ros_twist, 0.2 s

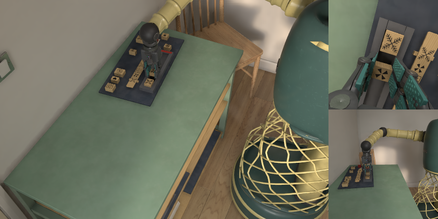R 753 52 66, -1 0 -100, 100 1 -1, 34. Camera 231 1181 1272, 25 -59 -77, -94 -35 -3

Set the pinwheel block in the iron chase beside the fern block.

twist: {linear: {x: 0.008, y: 0.001, z: -0.011}, angular: {x: 0.01, y: 0.00, z: -0.04}}
gripper: {position: 0.024}
